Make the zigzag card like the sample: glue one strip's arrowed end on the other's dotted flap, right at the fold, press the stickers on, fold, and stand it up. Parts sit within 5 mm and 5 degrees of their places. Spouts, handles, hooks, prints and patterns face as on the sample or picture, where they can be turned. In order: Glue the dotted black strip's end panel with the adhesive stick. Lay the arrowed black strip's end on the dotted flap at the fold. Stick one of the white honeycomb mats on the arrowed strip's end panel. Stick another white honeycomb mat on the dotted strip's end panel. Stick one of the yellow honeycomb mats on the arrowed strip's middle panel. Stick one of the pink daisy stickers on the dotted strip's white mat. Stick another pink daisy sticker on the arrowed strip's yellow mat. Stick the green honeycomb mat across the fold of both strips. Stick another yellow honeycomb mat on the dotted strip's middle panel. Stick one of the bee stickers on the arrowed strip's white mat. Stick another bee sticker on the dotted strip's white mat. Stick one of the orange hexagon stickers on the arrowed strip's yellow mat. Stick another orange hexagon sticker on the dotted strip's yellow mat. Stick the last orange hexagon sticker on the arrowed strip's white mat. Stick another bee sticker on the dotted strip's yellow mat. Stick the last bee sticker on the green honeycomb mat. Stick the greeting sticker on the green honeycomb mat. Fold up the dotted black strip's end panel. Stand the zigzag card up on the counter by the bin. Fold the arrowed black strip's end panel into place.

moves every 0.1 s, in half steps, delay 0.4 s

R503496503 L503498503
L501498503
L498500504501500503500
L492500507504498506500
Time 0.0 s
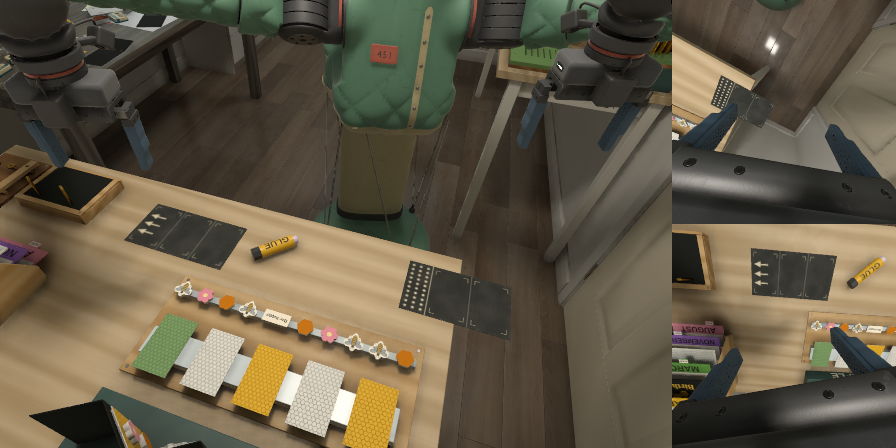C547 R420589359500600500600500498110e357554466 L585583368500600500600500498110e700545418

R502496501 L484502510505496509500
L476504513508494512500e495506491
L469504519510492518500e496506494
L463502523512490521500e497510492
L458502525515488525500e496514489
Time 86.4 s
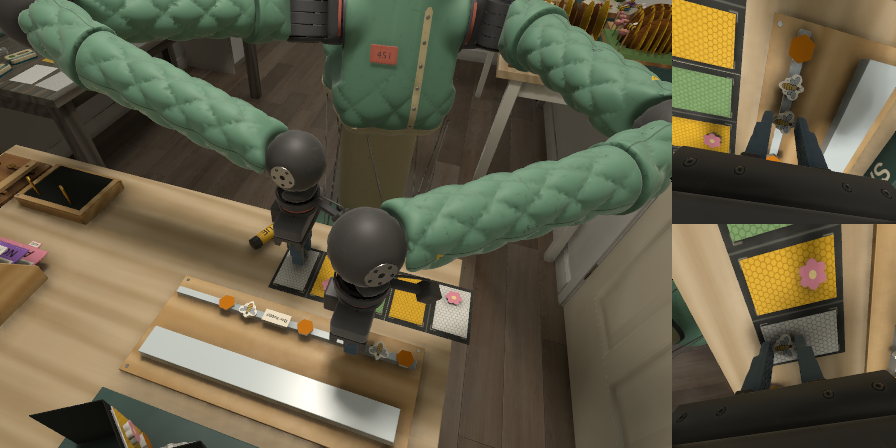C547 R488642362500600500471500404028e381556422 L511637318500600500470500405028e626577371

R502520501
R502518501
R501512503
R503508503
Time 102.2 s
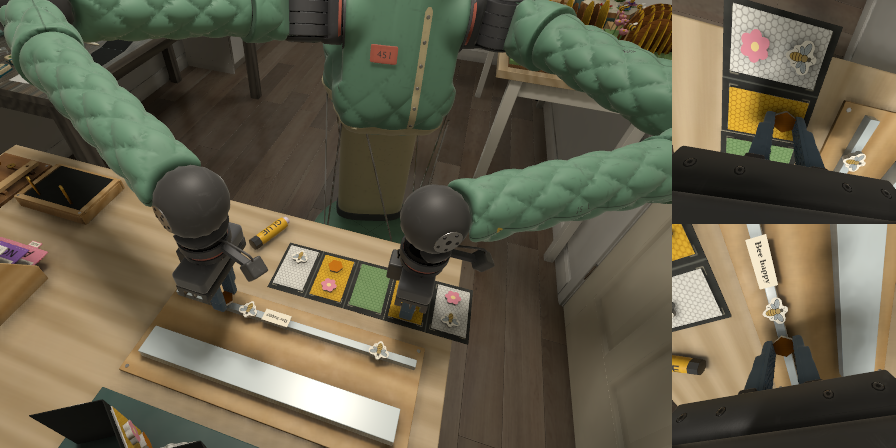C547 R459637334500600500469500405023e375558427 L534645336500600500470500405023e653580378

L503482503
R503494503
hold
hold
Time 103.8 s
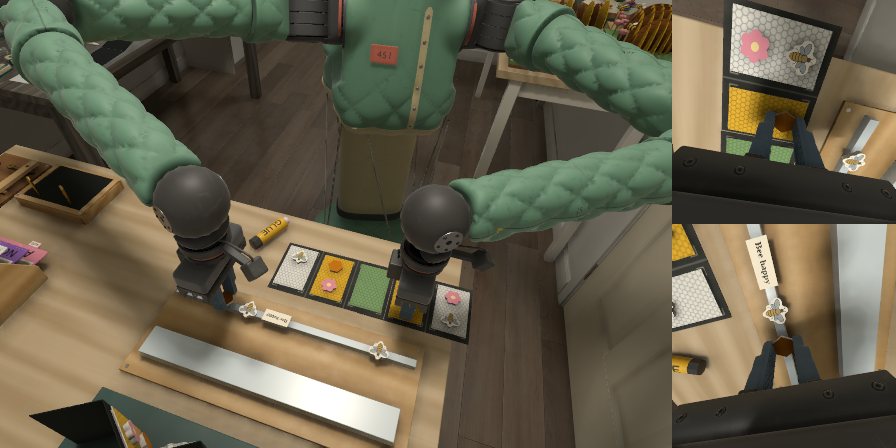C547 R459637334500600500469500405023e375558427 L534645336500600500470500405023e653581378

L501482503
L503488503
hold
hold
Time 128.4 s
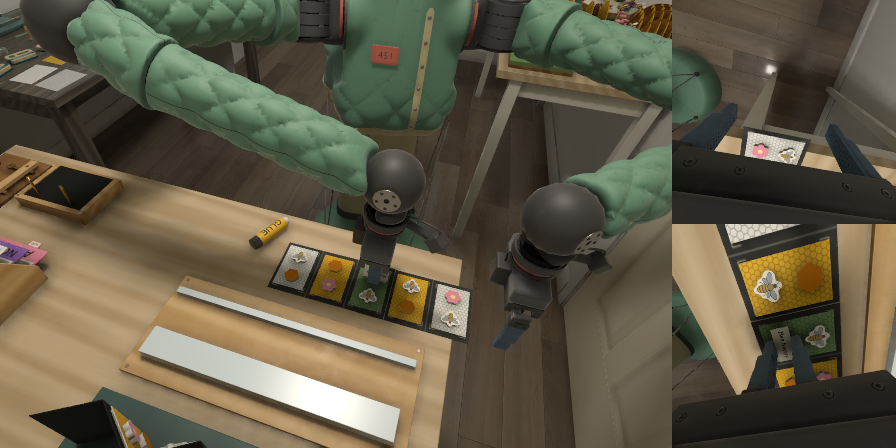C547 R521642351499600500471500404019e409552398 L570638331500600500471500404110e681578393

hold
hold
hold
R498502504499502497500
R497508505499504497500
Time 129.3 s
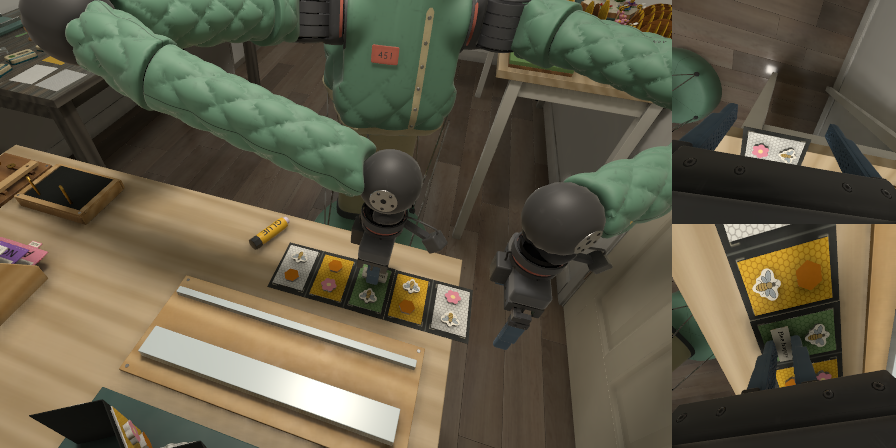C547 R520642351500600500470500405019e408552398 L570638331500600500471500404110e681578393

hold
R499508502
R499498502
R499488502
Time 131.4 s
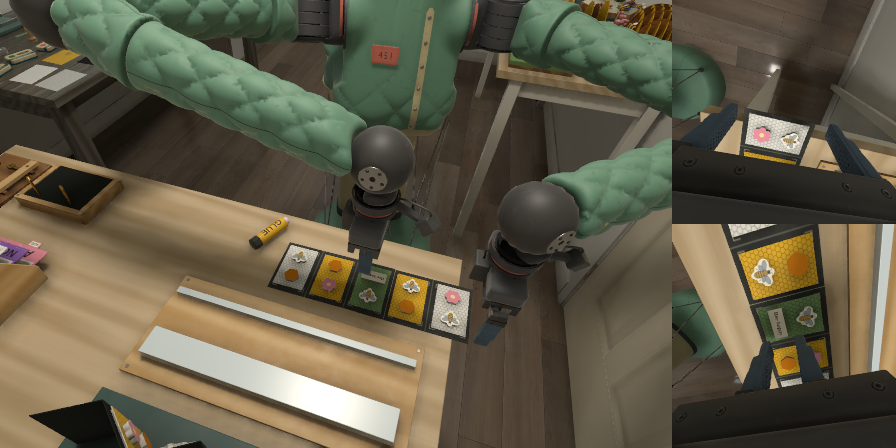C547 R512631351500600500470500405030e399548406 L563638333501600503471503404110e674578389

R459500499 L495504502
R488498501 L501500503502500501500
R504496502
L501498503500500500500
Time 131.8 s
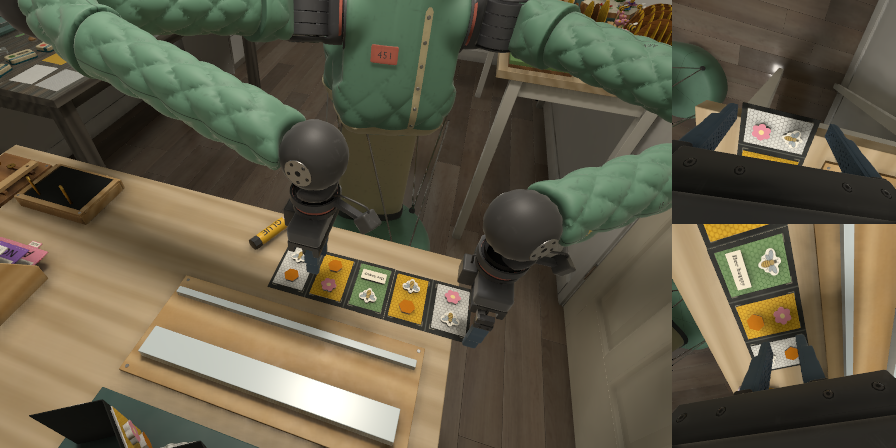C547 R491630348501600500471500404030e386551418 L559641333502600504471505404110e671580387

hold
L501496503
hold
R504496502 L505494503
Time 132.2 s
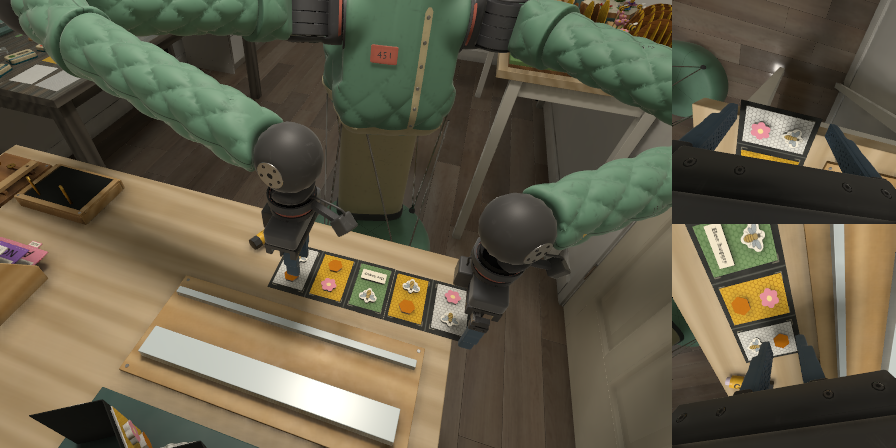C547 R488630348501600500471500404030e385552419 L559642333501600505471505404110e671580387

hold
hold
hold
L500514500e490510493
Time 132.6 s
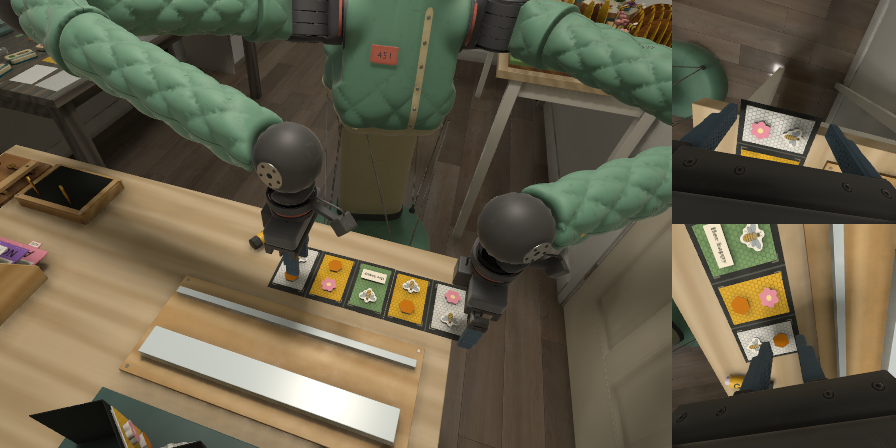C547 R487630348501600500471500404030e385552419 L558642333502600505471505404110e671580387

L499526502e486516492
L503522508500502500500e493514497
R503498503500498500504e509512491 L505510513
R506486505 L505504509495500502500
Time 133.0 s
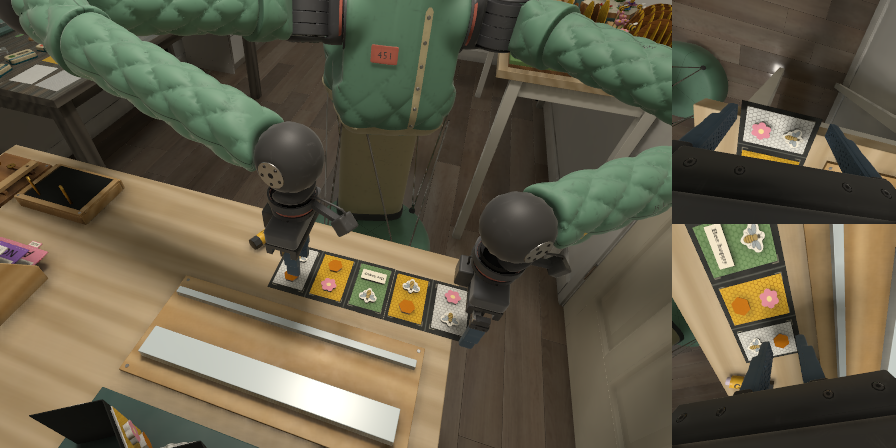C547 R488630348500600500471500404030e385551418 L559642333502600505471505404110e671580387

R513478506 L504510506489500504500
R514482508 L505514504492500503500
R515476507500502500500 L502502501496500500460
R516474508 L499498502500500500460
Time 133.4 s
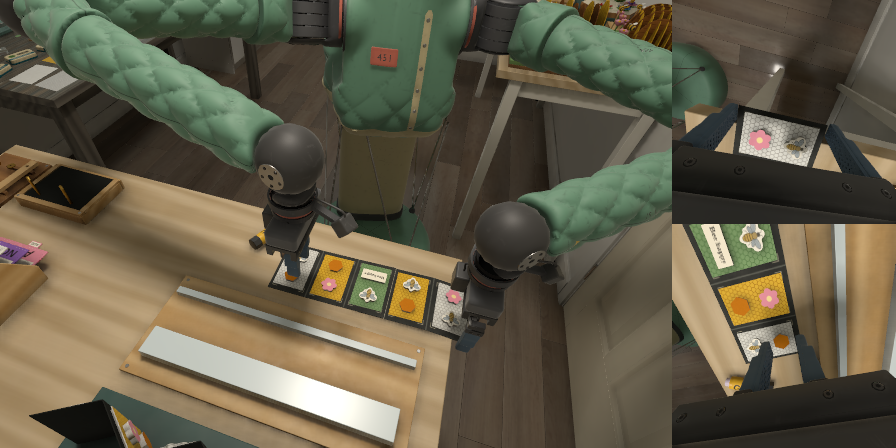C547 R488630348501600500471500404034e385551419 L559646334502600505471505405110e672580388

R518474508 L499496502499500502460
R520474509 L502492501489500504460
R522472510 L502486501480500506490
R524470511 L502482501472500509490
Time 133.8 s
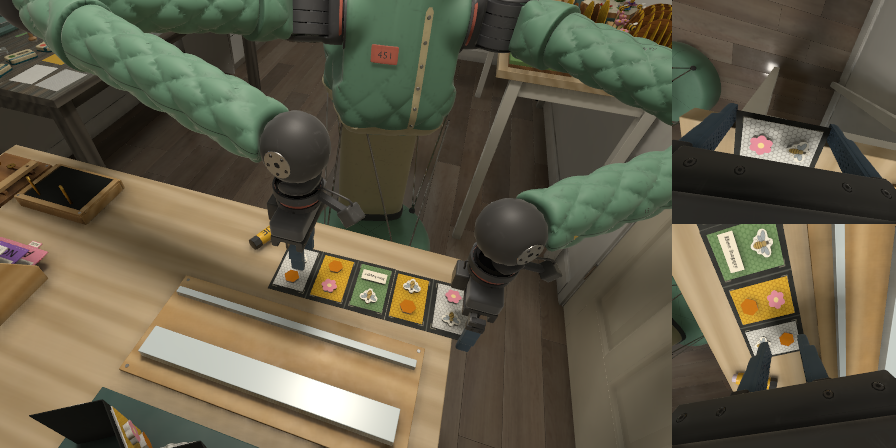C547 R490626349501600500471500404034e386549418 L559648335500600500471500404110e673581388

R525470512 L502478501467500509490
R525472512e523484484 L501478503465500510500
R525474512 L501478503464500512500
R525476512 L503480503464502512500
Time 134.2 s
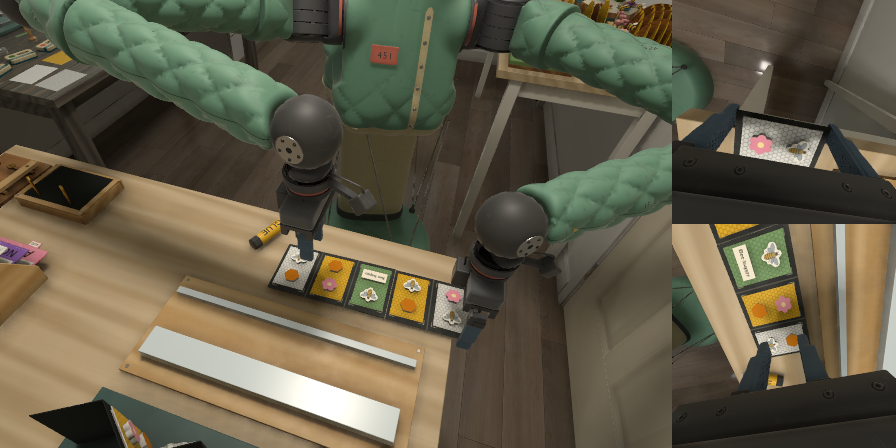C547 R494622350501600500471500404034e387547417 L559647334498600493471493405107e676581390

R525478512 L502480505465502510500
R527478513500502500500 L501480507465500510500
R529478513 L501480507464500512500
R529480513 L503482508464500512500
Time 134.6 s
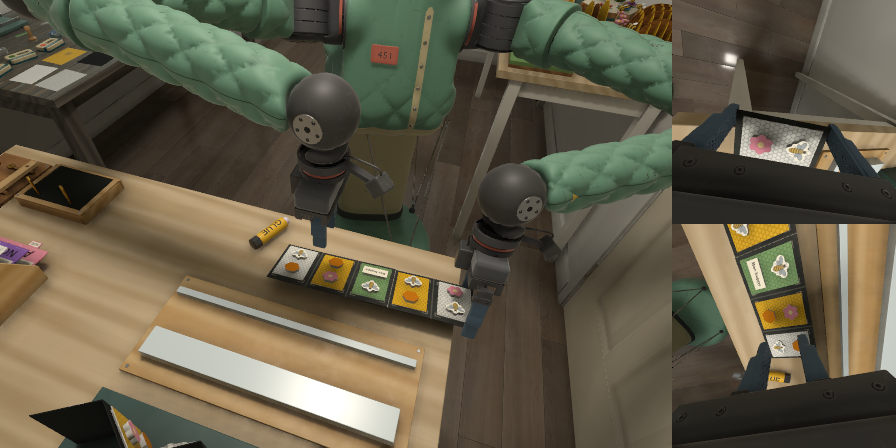C547 R500615353501600500471500404034e391543416 L559642334489593465473463411107e685582396

R529482513 L504482511462500511500
R530486512 L501482512465502510500e520528518
R532490512e526492481 L502482510465500510500e519530520
R529492513 L503484512464500512500e521538521
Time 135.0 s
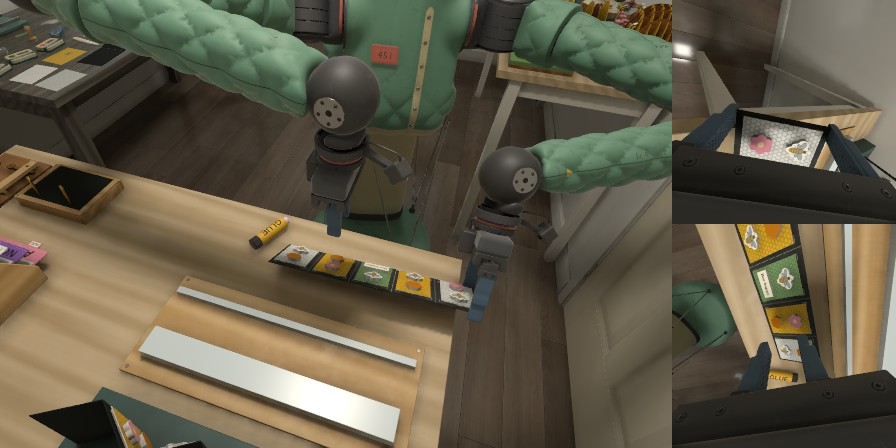C547 R505611355501600500470500405034e395540413 L560639335482579442476439424107e691585401

R529490513 L503482512464500512500
R525502513 L504492515465502510500
R524498511 L502486514463502509500
R522500510 L504484515463500509500
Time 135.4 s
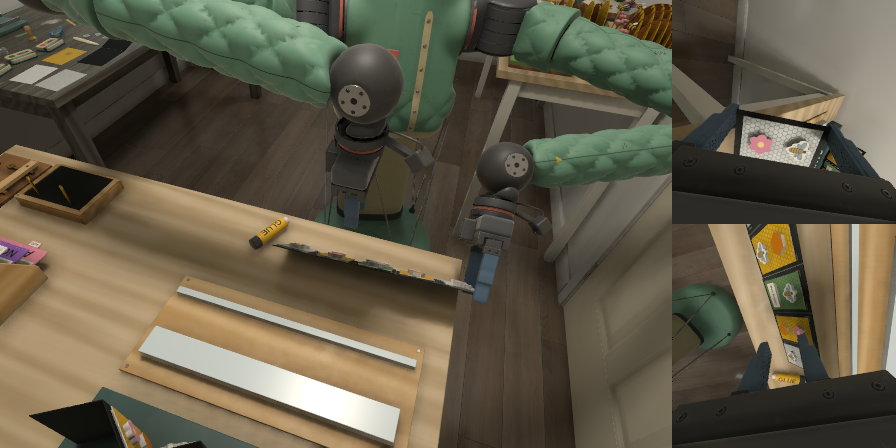C547 R512609357501600500470500405034e399537411 L560635337476560423482420443107e696591406

R519502511 L503482517462500511500
R516502509 L503480517464500512500e509546519
R512502508 L503478517465500510500e506538516
R506500505 L503480517469500510500
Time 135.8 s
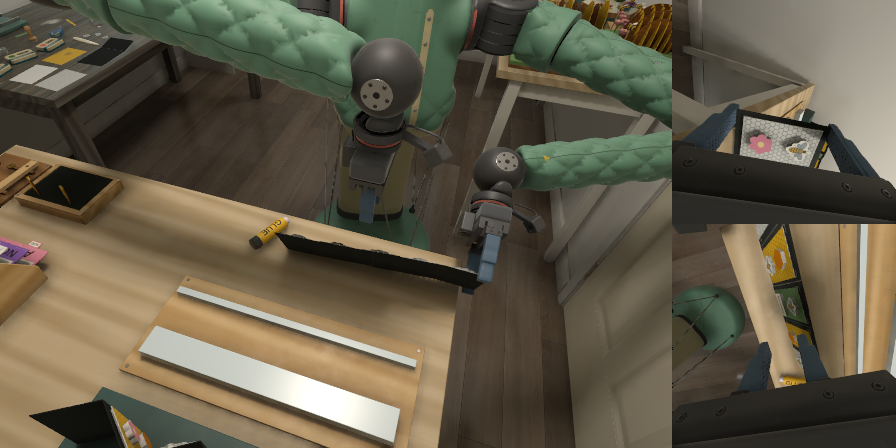C547 R517609359501600500470500405034e402537409 L561633340472536411489407466107e700601411

L502486514474500508500
L500488509485500504500
L498494504
hold
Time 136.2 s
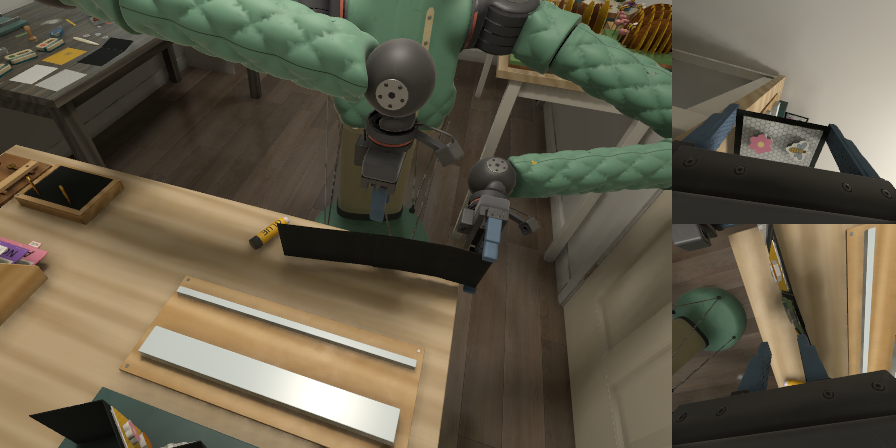C547 R521610361500600500470500405034e404536407 L562629343470510405497400491107e702610415

hold
hold
hold
L497496501
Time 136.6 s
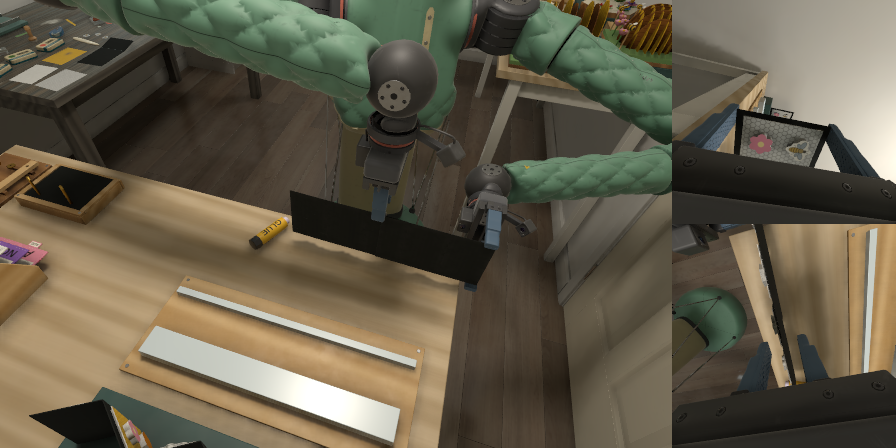C547 R521610361501600500470500405034e404536407 L563628345470500405500400500107e702612416

R497498503 L496498500
hold
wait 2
R503508503499502502495
R505520503
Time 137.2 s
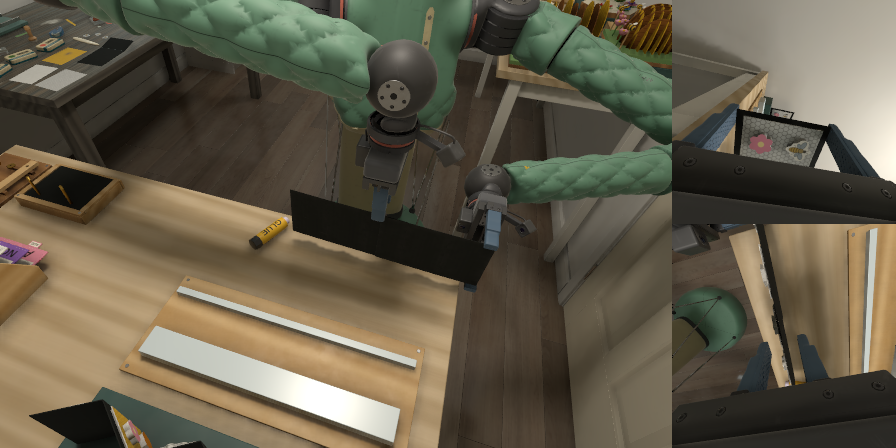C547 R521610361501600500470500405034e404537407 L562628344470500405500400500107e702612415

R505524503500500504500
R501518503501500503495
R499508502499500502500
R497500503
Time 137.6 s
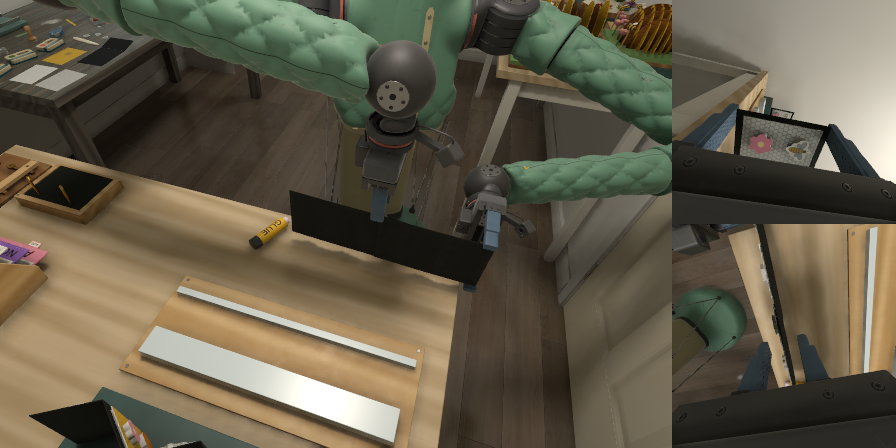C547 R521612361500600500469500405033e405537406 L562628344470500405500400500107e702612415

hold
R498496504500500500495
R499498502
R497498501500500500495
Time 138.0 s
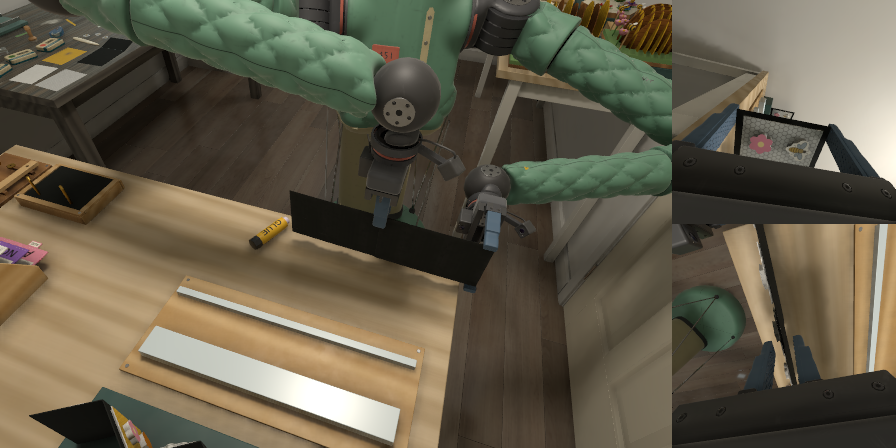C547 R522615361498600500469499405024e406538405 L562628344470500405500400500107e702612415

R497498501
R499498502498500499496
hold
R498496504501500498497
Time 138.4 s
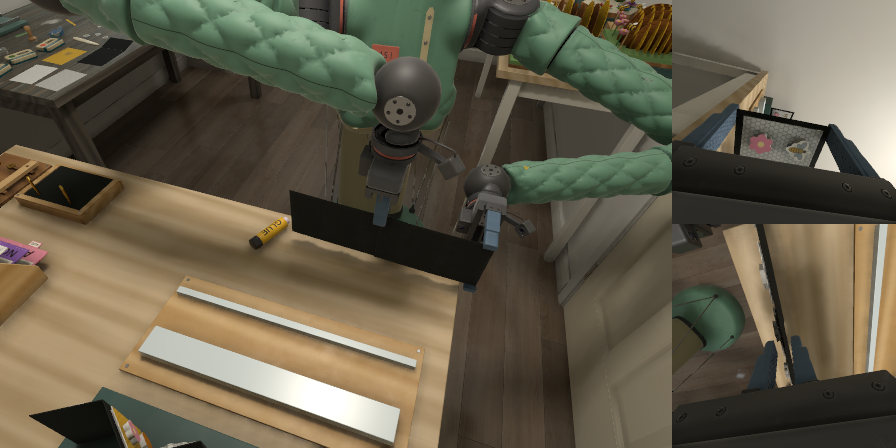C547 R522615361498600500469499405014e406538405 L562628344470500405500400500107e702612415

hold
R500498504500500500497
R507498514
R516498527500496500500e515496491
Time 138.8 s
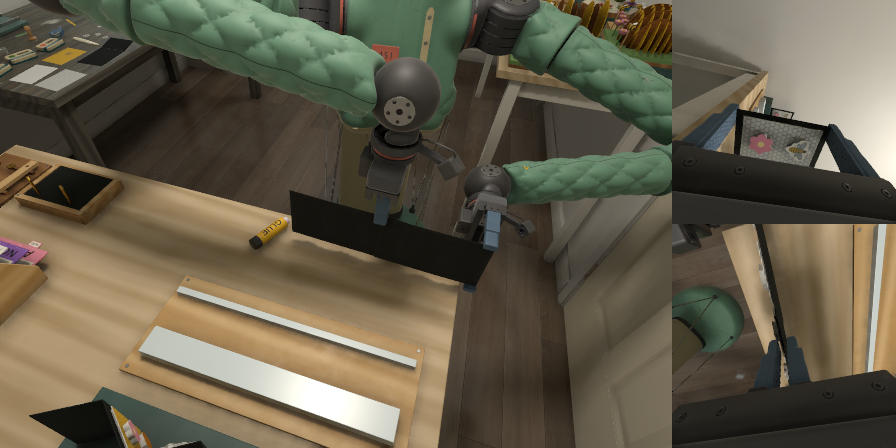C547 R522615361498600499469498405010e406538405 L562628344470500405500400500107e702612415

R524498535
R532498537500496500500
R539500531500494500500
R542500524500494500500
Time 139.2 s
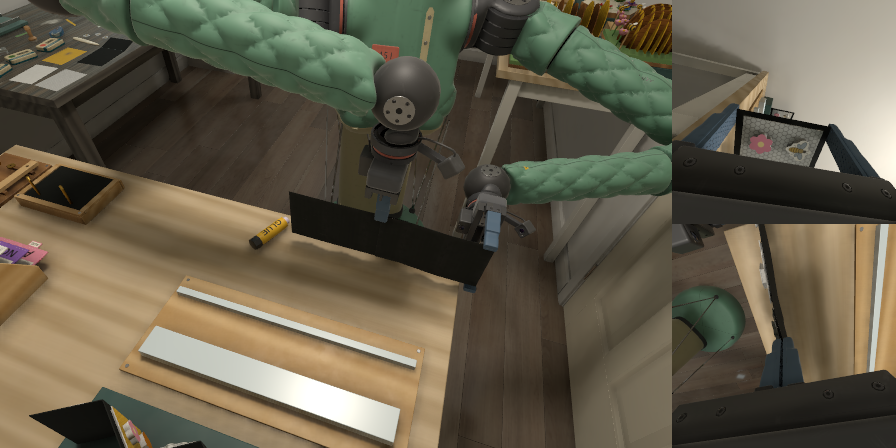C547 R522615362498600500469499405001e406538405 L562628344470500405500400500107e702612415

R543500516500496500500
R543498511500496500500 L496494505499502502500
R547498504500496500500e548496472
R547500498498496499500
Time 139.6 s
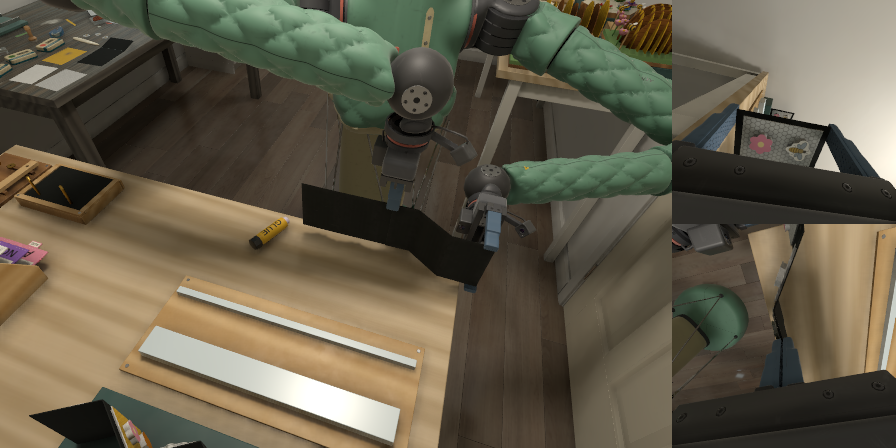C547 R529615369498600500473499404001e412536402 L562628344470501405500400500107e702613415

R544500490498496499500 L497496505
R542500484500496500500
R536500479
R533500476498498499500
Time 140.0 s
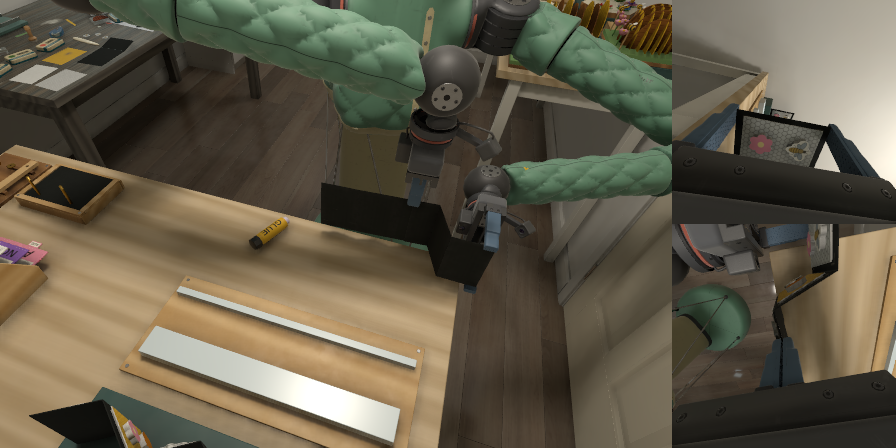C547 R539615371498600500477500403001e421534397 L562628344470500404500400500107e702612415

R526500477498498499500
R518498480497498501500
R508498488
hold
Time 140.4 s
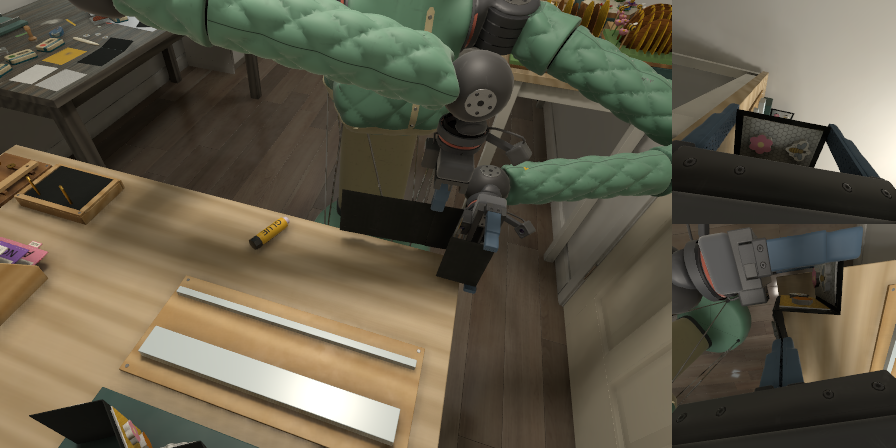C547 R548616367498600500479500402001e429535393 L562628344470500405500400500107e701613415

R497498501500500500500
hold
hold
hold
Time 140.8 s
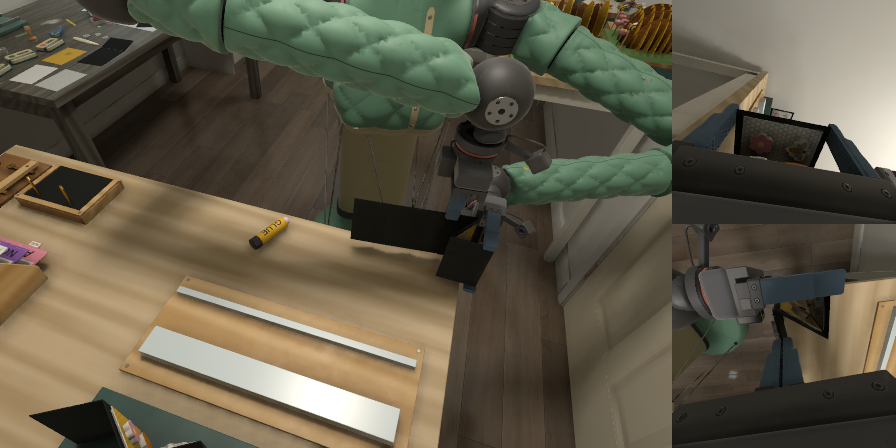C547 R552616363498600500481499402001e432535391 L562628344470500405500400500107e702613415

hold
hold
hold
hold
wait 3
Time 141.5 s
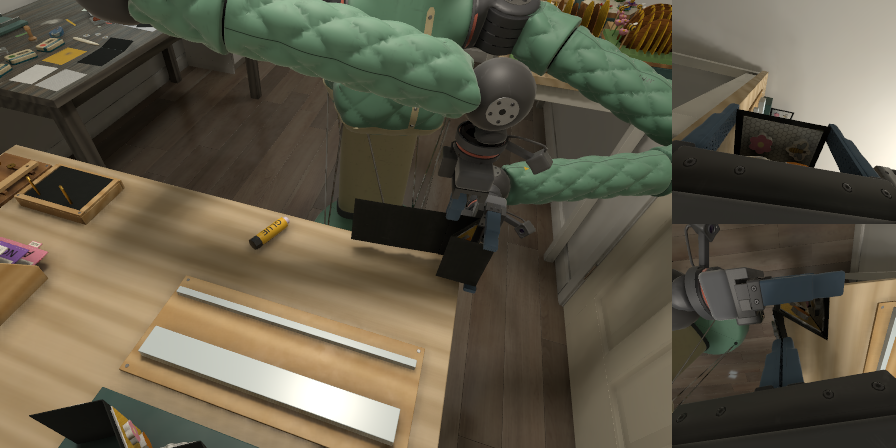C547 R552616363498600500481499402001e432535391 L562628344470500405500400500107e702612415

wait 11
R495498502
R488498512500504500500
R479498521500506500500
R470498526498508499500e480498511
R466498526497508501500
R462498525499508502500
R460498519500508500500
R458498514500508500500
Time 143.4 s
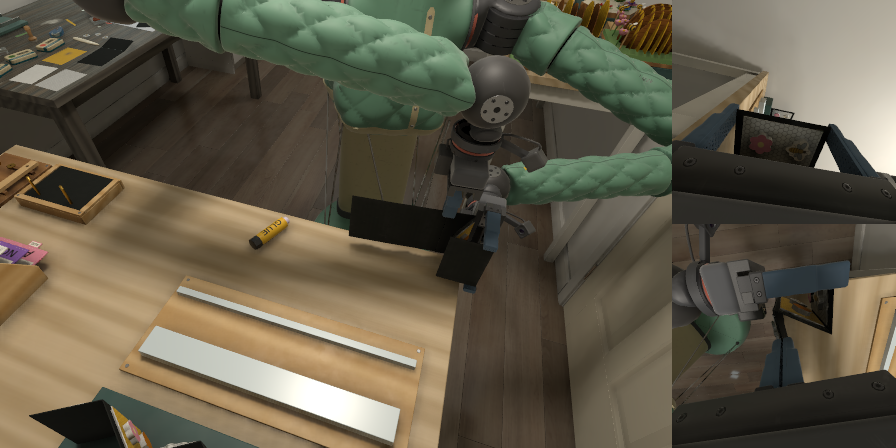C547 R549616366498600500479500402001e428534393 L562628344470500405500400500107e701612415

R461498508500508500500
R464498506500508500500
R472498503500506500500
R484498501
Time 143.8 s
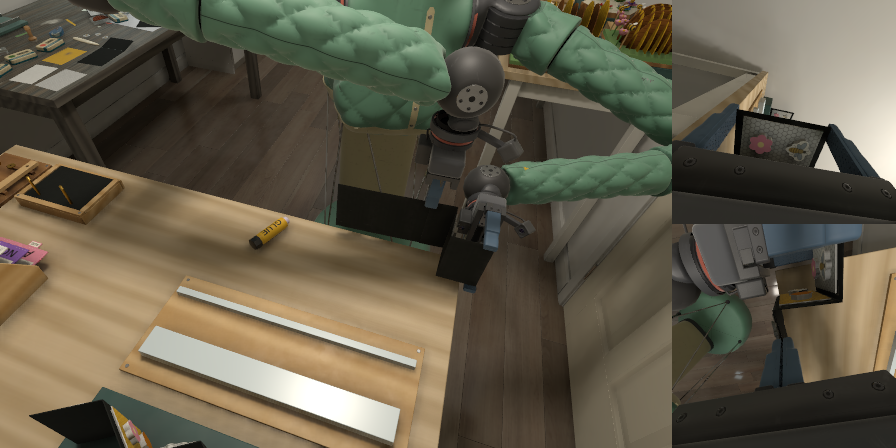C547 R542615371498600500474499403001e421534397 L562628344470500405500400500107e702612415

L498496504500502500510
R497498501497502501500
hold
R499498502
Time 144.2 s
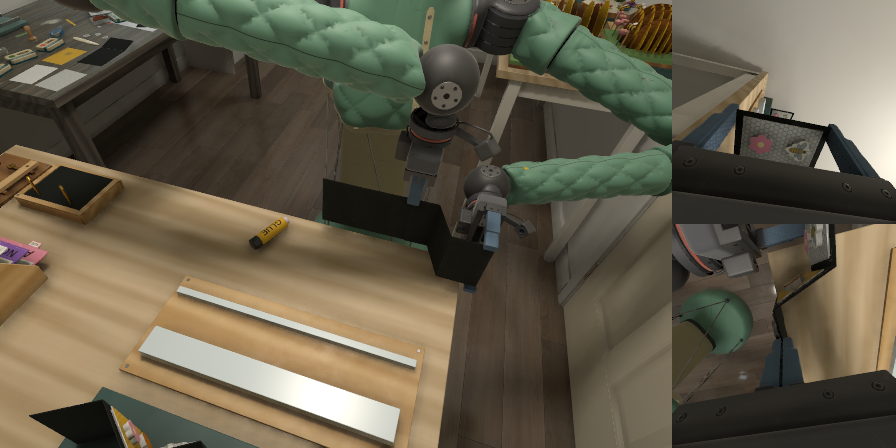C547 R536615372498600500470500405001e416534399 L562628344470500405500400500107e702612415

L500496504
L508498510
R496496498 L518496517
R489488475e501506498 L519490520
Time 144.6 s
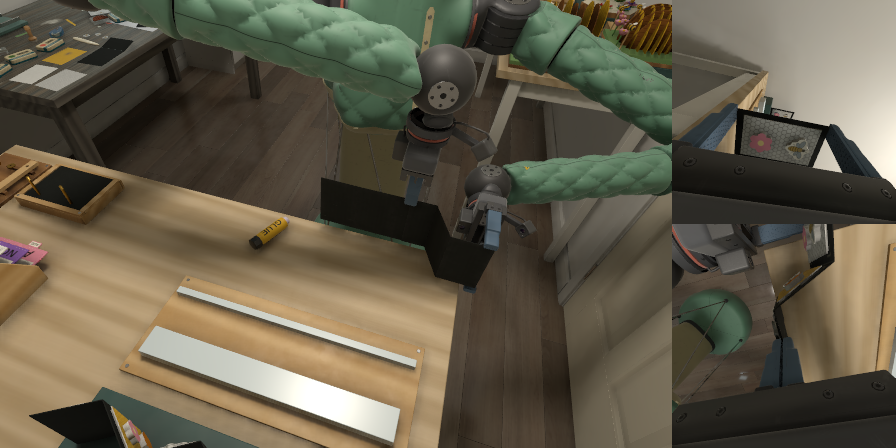C547 R535615372498600499469499405001e416534400 L562628344469500405500400500110e702612416

R481482450e498506499 L515484520502500501500
R474478431e496508498 L502480521503500499500
R473478428 L482476525503500499500
R477480441 L451480530503500499500e461502456
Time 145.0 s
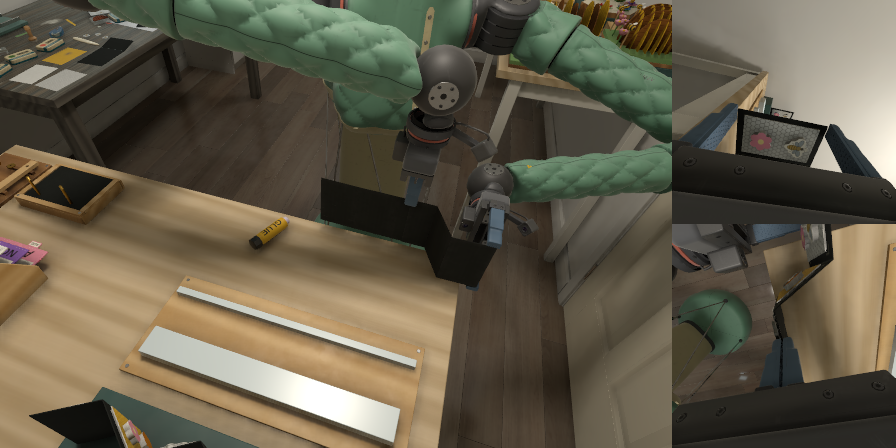C547 R535615371498600499469499405001e416534400 L565628346469500405500400500110e705612419

R483486459 L422484535503500499500e433510430
R488488477500500500500 L403486535505500498500e409518414
R493492490 L396488529e397522413
R498494495 L393492528503500499500e387526415
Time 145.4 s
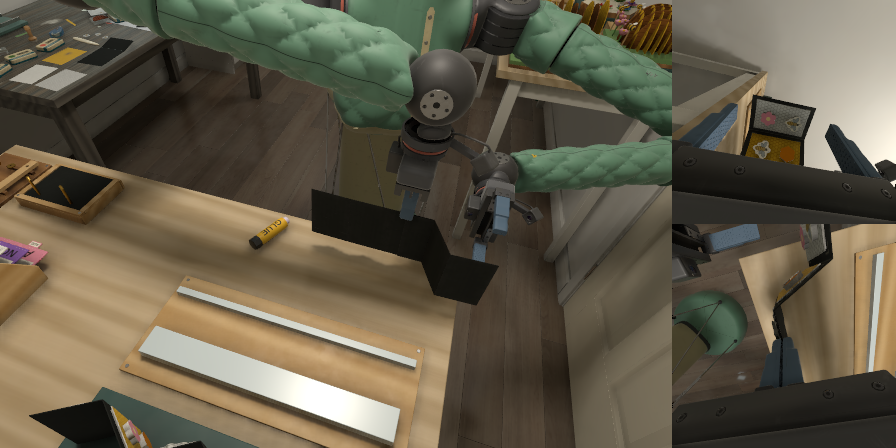C547 R530611356498600500469499405001e414535400 L564624351469502405500400498110e703610416

R496494494499500497500 L393492526503500499500e384524422
R494494493 L392492525503500497500e379524429
R494494493 L389492526503500497500e376520434
R496496494 L391494527505500498500e375518442
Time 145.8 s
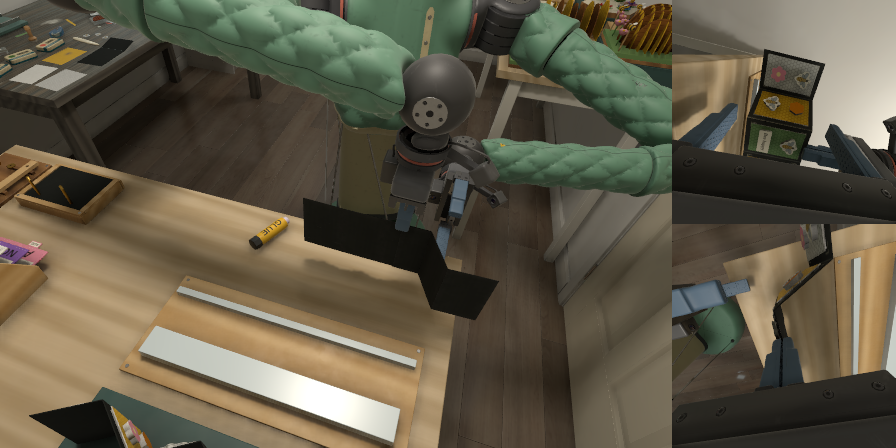C547 R529610352498600500469499405001e414535400 L547622357469505405499400495110e688613402

R496496494 L396492525e378516453
R498494495 L392492523503500499500e378516459
R498494495501500498500 L398492515503500499500e386512470
L412494499503500499500e411508479
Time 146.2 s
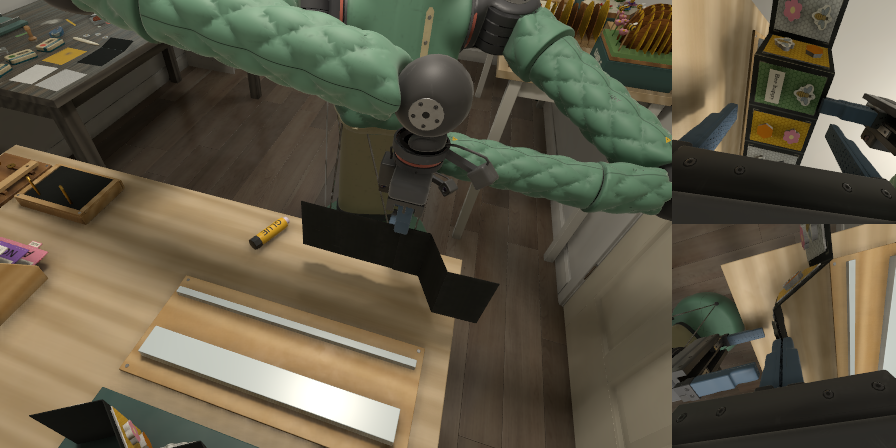C547 R528609349499600500469500405001e414536400 L521621363470508405497400492110e656618384

L435498483503500499500e440504488
R504496502 L465496486
L493496497
hold
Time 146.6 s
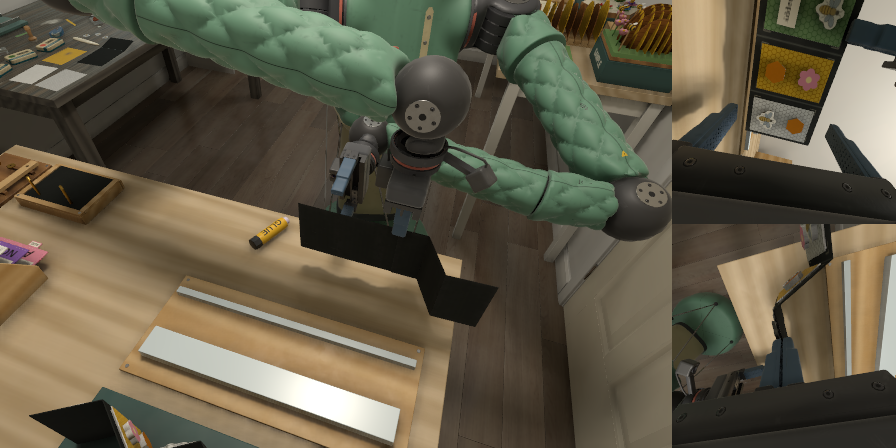C547 R527609348500600500469500405001e413536400 L498620366470511405496401490110e630620377

hold
hold
hold
R504498502
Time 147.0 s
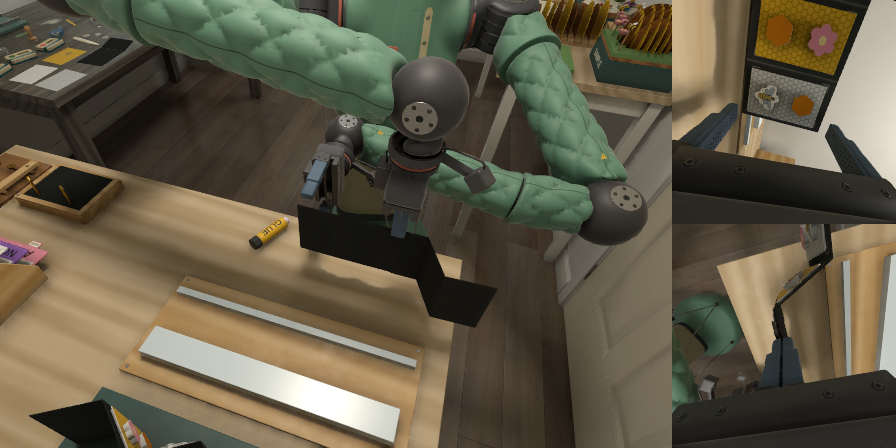C547 R527609348500600500469500405001e414536400 L492620364470512405496401489110e626620376

L504498502
R504496502
hold
hold
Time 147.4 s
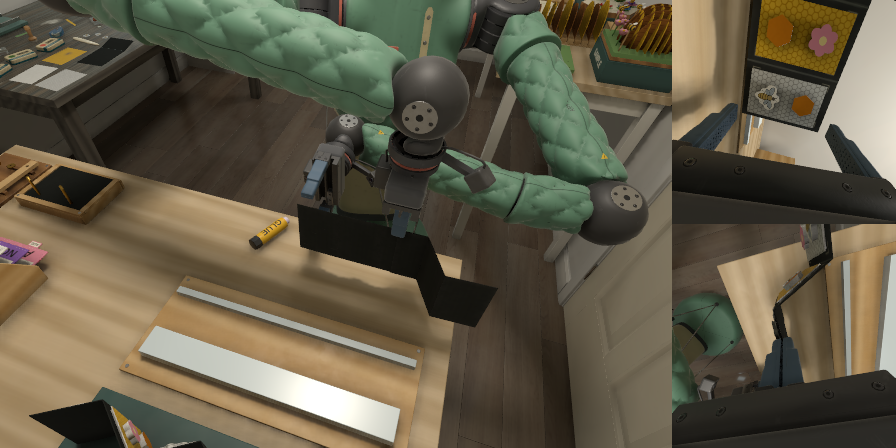C547 R526609348500600500469500405001e414536400 L491620364470512405496401489110e626620376

hold
L497496483502504501500
L491496467502506501500
L495502473
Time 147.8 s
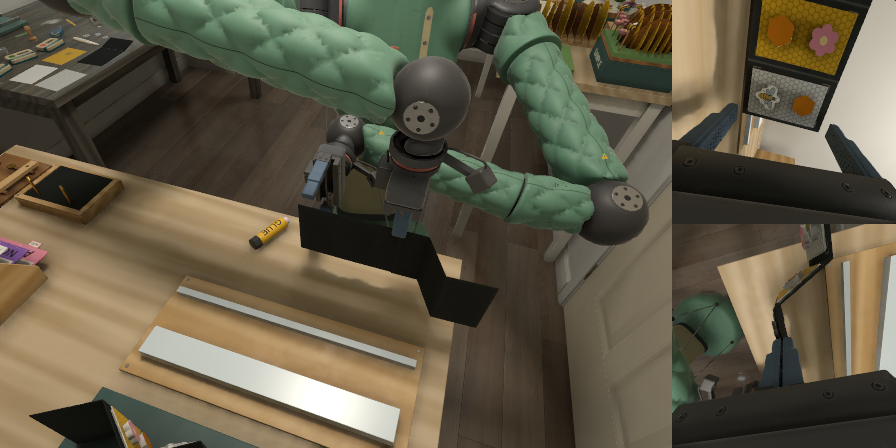C547 R527609348500600500469500405001e414536400 L492620364470512405496401489110e626620376

L500508491497502501500
L500504496487500505500
L497498492479500508500e505508503
L498496495484500506500
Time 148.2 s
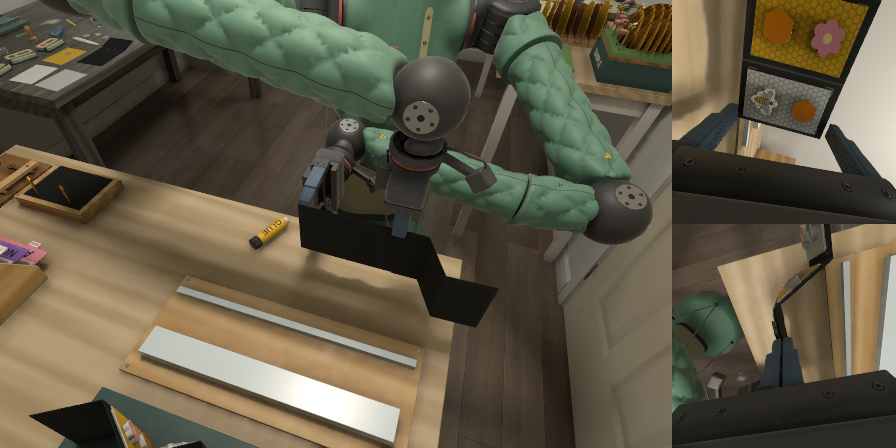C547 R527609348500600500469500405001e414536400 L490620359467513406496401488110e628620376

L501496498492500503500
hold
L503496503
hold
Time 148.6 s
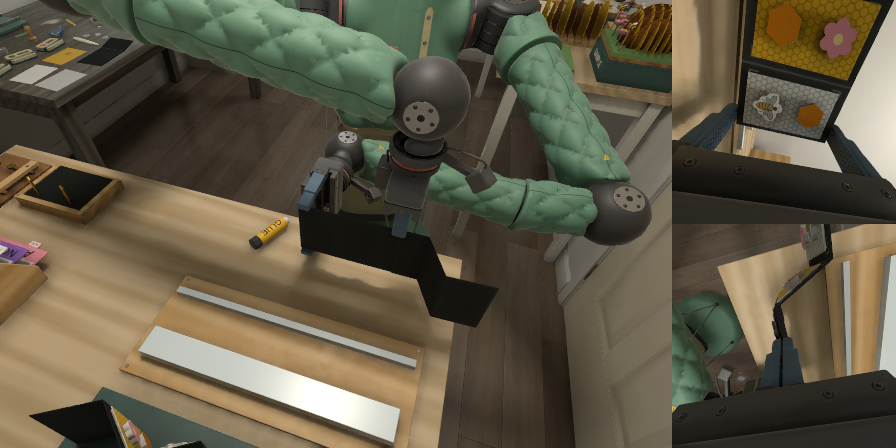C547 R527609348500600500469500405001e414536400 L490621357467502406500400498110e628621376

L502496501500500500490
hold
hold
hold
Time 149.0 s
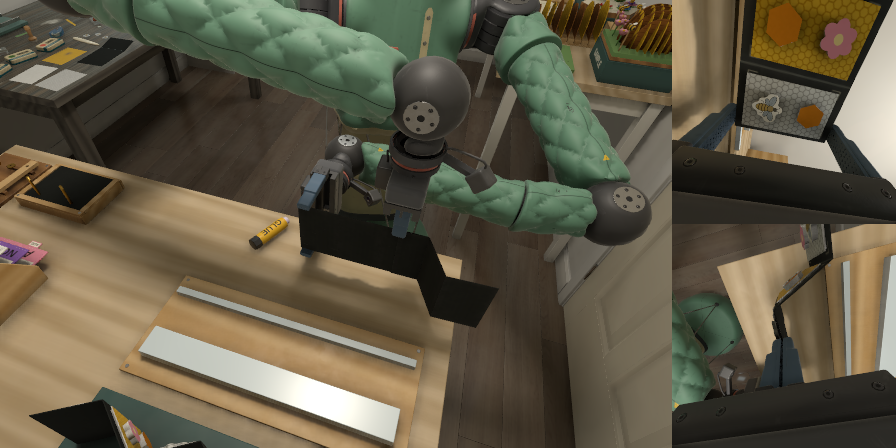C547 R527609348500600500469500405001e414536400 L490621357467500406500400499110e628621376

hold
hold
hold
hold
L506496511
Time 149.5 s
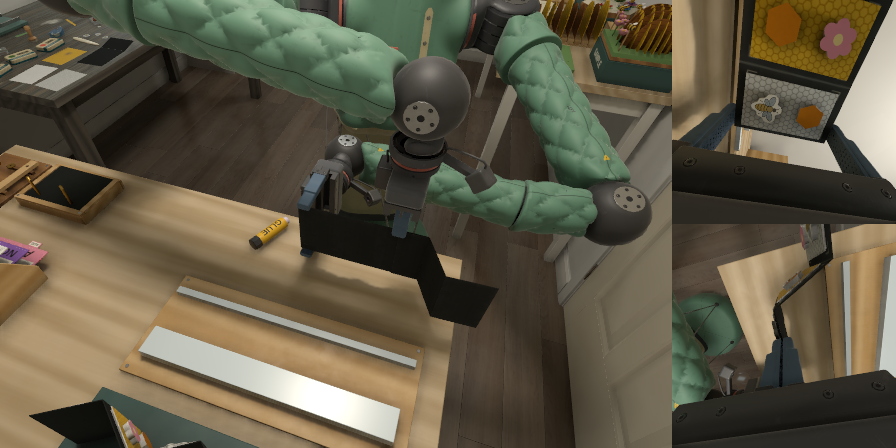C547 R527609348500600500469500405001e414536400 L490621357467501406500400499108e628621376

L512496526500498500490
L521496536500494500500
L529498538500494500500e509506504
L534498536500494500500
L539496529500494500500
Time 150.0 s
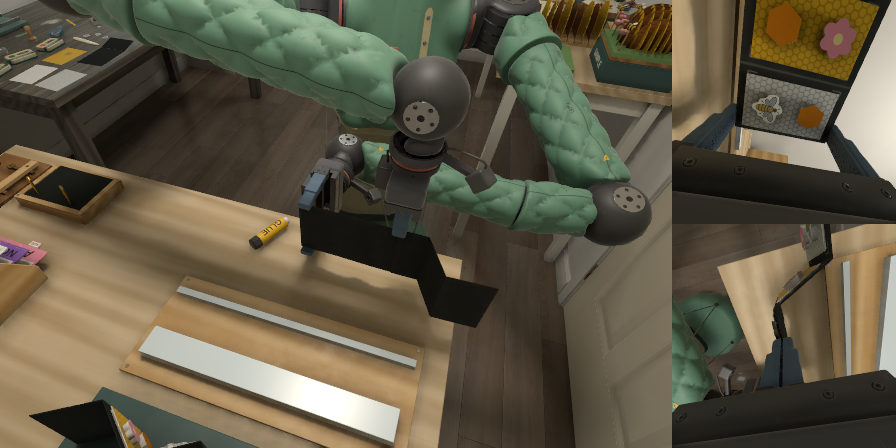C547 R527609348500600500469500405001e414536400 L490621358467501406500400499107e628621376

L544498524500494500500
L547496517500494500500
L550496512500494500500e542500510
L550496505500494500500e543496511
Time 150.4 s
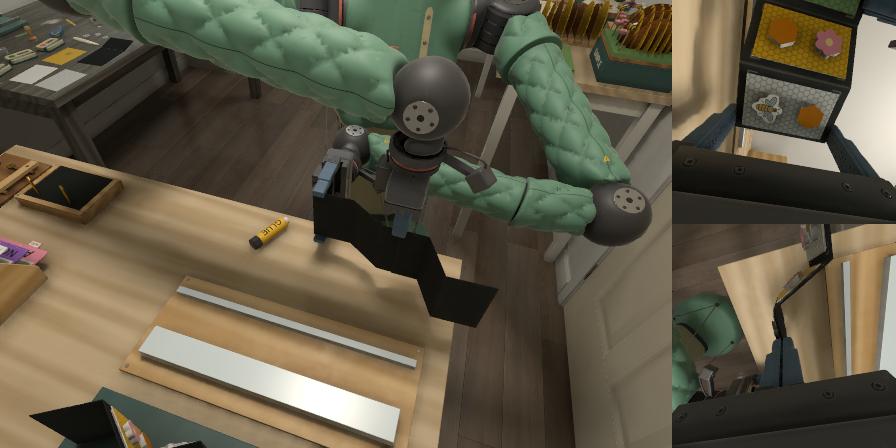C547 R527609348500600500469500405001e414536400 L497621366471501404500400499106e631623377

L550498497497494501500e549498514
L549498489497494501500e548498515
L545498483500494500500
L541496477500494500500
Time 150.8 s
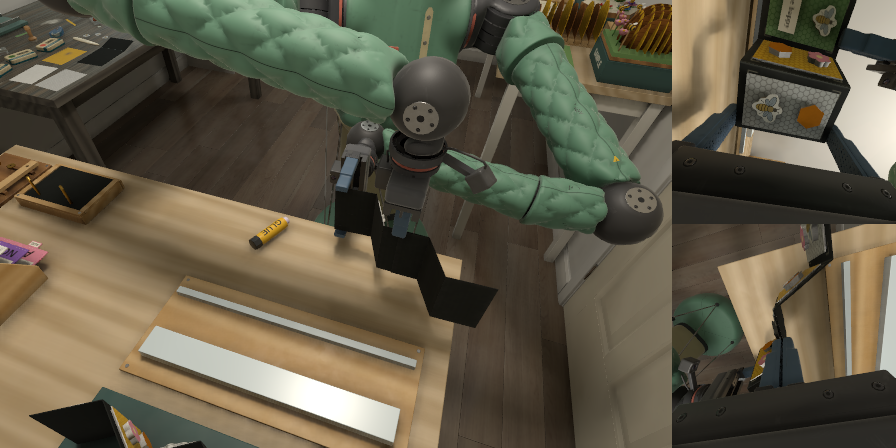C547 R527609348500600500469500405001e414536400 L507621368475501403500400499106e638623379

L535498476500494500500
L527498479500494500500
L517498486
L509496495
